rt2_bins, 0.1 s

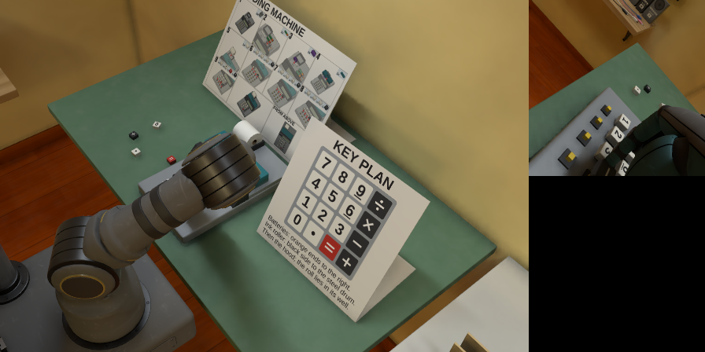R 341 195 66, 0 -1 -100, 1 100 -1, 6, tips 13 26 105, 14 51 105, 6 38 53. Base. Camera -51 -571 1101, 41 52 -75, 79 -61 1

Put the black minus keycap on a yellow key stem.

0 128 128 126 128 129 128 255 128 128 128 128 128 128 128 128 128 128 128 128
